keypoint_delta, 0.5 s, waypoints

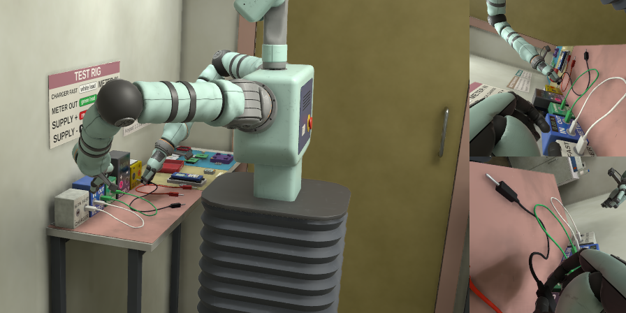R -253 608 1921, -42 90 10, -26 -1 -97, 3, tips 15 27 91, 16 48 92, 5 37 53. L -334 518 1579, -33 86 39, -31 30 -90, 8, tips 15 -25 91, 15 -54 92, 6 -36 62. Base. Camera 651, 1 25 97, 100 -6 0

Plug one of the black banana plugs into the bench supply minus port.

R485506506498499493501499502t502511495i502491495m500500500 L500500500t501500500i500500500m500500500 B500500500
